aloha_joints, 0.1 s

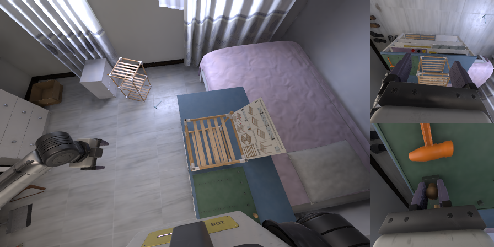R joints -43 25 -40 54 -58 -13 13, -218 -322 35, 0 0 -100, 100 -1 0, 24. L joints 38 74 -49 136 75 -90 139, 337 322 544, 1 -5 -100, 99 -14 1, 84. Torso joints 722. Base. Camera 215 -10 1065, 36 -6 -93, -17 -98 0
[0.663, 1.287, -0.859, 2.378, 1.312, -1.570, 2.427, 0.90, -0.749, 0.435, -0.690, 0.950, -1.015, -0.234, 0.223, 0.26, 0.722, 0.000, 0.000, 0.000]

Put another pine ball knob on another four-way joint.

[0.663, 1.287, -0.859, 2.378, 1.312, -1.570, 2.427, 0.90, -0.749, 0.431, -0.685, 0.945, -1.027, -0.228, 0.229, 0.00, 0.722, 0.000, 0.000, 0.000]
